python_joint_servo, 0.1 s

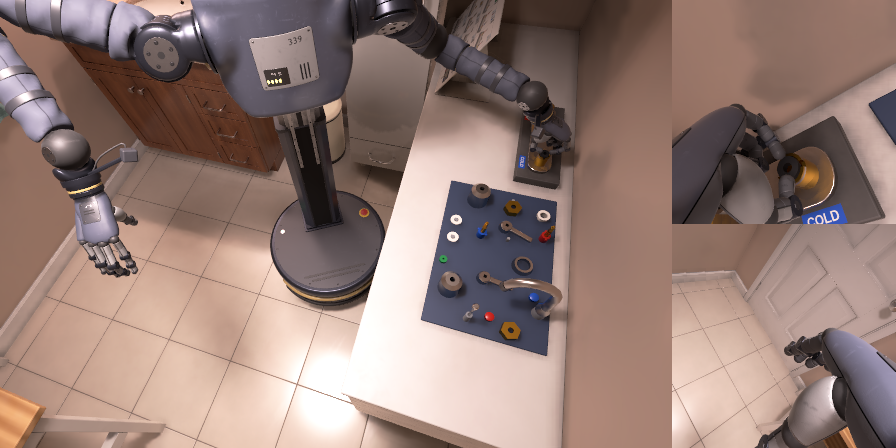R joints 22 123 -52 138 51 -23 61, 351 -409 323, 0 0 -100, 100 0 0, 96, tips 15 -12 123, 21 106 124, 4 106 125, -13 107 122, -28 104 102. L joints -37 29 46 93 23 -54 38, 206 684 81, 0 -1 -100, -39 -92 1, 9, tips 17 -29 106, 18 -62 108, 6 -44 67, -10 -41 60, -21 -41 54. Torso joints 833. Base. Camera 800 0 1011, -49 3 -87, 21 97 -8
right.servo_j([0.389, 2.139, -0.906, 2.405, 0.899, -0.397, 1.068])
right.gripper.move(0.096)
right.move_thumb(0.015, -0.012, 0.123)
right.move_index(0.021, 0.106, 0.124)
right.move_middle(0.004, 0.106, 0.125)
right.move_ring(-0.013, 0.107, 0.122)
right.move_little(-0.028, 0.104, 0.102)
left.servo_j([-0.641, 0.513, 0.801, 1.627, 0.410, -0.939, 0.665])
left.gripper.move(0.009)
left.move_thumb(0.017, -0.029, 0.106)
left.move_index(0.018, -0.062, 0.108)
left.move_middle(0.006, -0.044, 0.067)
left.move_ring(-0.010, -0.041, 0.060)
left.move_little(-0.021, -0.041, 0.054)
torso.move(0.833)
base.move(0.000, 0.000, 0.000)

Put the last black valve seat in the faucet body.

left.servo_j([-0.641, 0.512, 0.800, 1.621, 0.410, -0.934, 0.663])
left.gripper.move(0.006)
left.move_thumb(0.016, -0.030, 0.105)
left.move_index(0.019, -0.059, 0.106)
left.move_middle(0.006, -0.044, 0.066)
left.move_little(-0.021, -0.041, 0.053)
